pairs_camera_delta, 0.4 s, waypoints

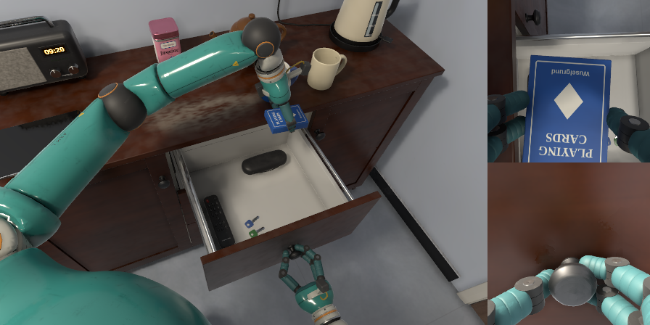R 125 232 794, -37 -70 61, 93 -28 24, 13, tips 0 -16 144, 12 16 144, -12 11 147. L 102 -114 762, 30 48 82, 28 78 -56, 60, tips 0 38 145, 12 -39 147, -12 -40 146. Camera 862, 4 -57 -82

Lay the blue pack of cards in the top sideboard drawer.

R: position x=+5 y=+11 z=-9 rotation rx=-0.1 ry=+0.0 rz=+0.1 grip=-13 thumb thumb_x=+0 thumb_y=+22 thumb_z=-11 index index_x=+0 index_y=-13 index_z=-5 middle middle_x=+0 middle_y=-22 middle_z=-11 | L: position x=+26 y=+3 z=-2 rotation rx=+0.2 ry=+0.1 rz=-0.1 grip=-15 thumb thumb_x=+0 thumb_y=-20 thumb_z=-4 index index_x=+0 index_y=+17 index_z=-2 middle middle_x=+0 middle_y=+16 middle_z=-2
